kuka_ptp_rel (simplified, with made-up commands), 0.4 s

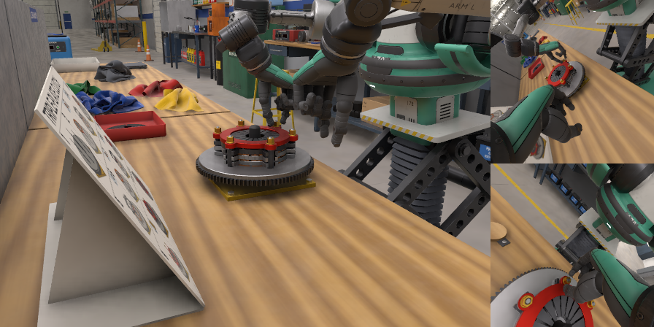R joints 104 22 -99 91 128 -102 -120, 375 -40 121, -1 2 -100, -98 -17 1, 9, tips 15 29 125, 15 64 125, 6 43 74, -10 40 66, -21 39 59. L joints 106 73 -93 96 129 -85 -76, 446 290 176, 0 0 -100, 16 99 0, 18, tips 15 -24 124, 15 -70 125, 6 -43 74, -10 -40 66, -22 -39 60. Torso joints 230. Base. Camera 796 820 342, -35 -88 -32, -93 37 -1

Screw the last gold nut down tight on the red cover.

R: PTP_REL {A1 6.79, A2 -7.29, A3 -6.74, A4 2.64, A5 -6.46, A6 -5.26, A7 -28.05}
R: GRIP(8.9)
L: PTP_REL {A1 -0.08, A2 -0.20, A3 -0.06, A4 -0.19, A5 -0.02, A6 0.05, A7 -0.03}
L: GRIP(17.6)
